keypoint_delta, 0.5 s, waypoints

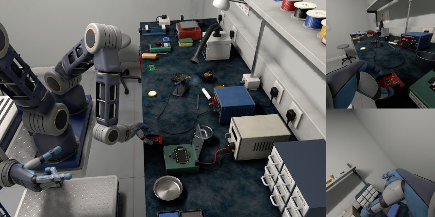R -256 489 415, 86 -3 51, 51 -1 -86, 61, tips 13 -11 103, 13 89 104, 5 37 63, -9 34 56. L -71 760 772, 71 71 -2, -4 1 -100, 24, tips 13 -13 105, 12 -63 105, 5 -37 55, -9 -34 50. Camera 809, -2 62 78, 100 3 0

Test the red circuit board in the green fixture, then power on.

R500500500503500496498500504t500500500i500500500m500500500r500500500 L533469522475501454495501419t501482497i502518496m500499497r500498497
